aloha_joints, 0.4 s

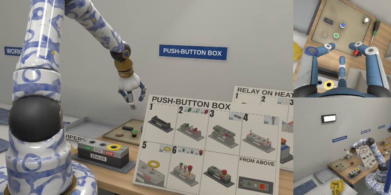R joints -32 25 -39 108 39 25 69, 616 -4 192, 51 -1 -86, -18 -98 -10, 42, tips 0 -29 147, 25 14 146, -25 14 146. Torso joints 581. Base. Camera -391 -416 468, 92 33 -23, 34 -94 3
[-0.554, 0.441, -0.689, 1.891, 0.686, 0.431, 1.212, 0.29, 0.000, -0.029, 0.147, 0.025, 0.014, 0.146, -0.025, 0.014, 0.146, 0.581, 0.000, 0.000, 0.000]

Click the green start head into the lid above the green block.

[-0.421, 0.722, -0.635, 1.488, 0.618, 0.799, 1.195, 0.29, 0.000, -0.029, 0.147, 0.026, 0.014, 0.146, -0.025, 0.015, 0.146, 0.581, 0.000, 0.000, 0.000]
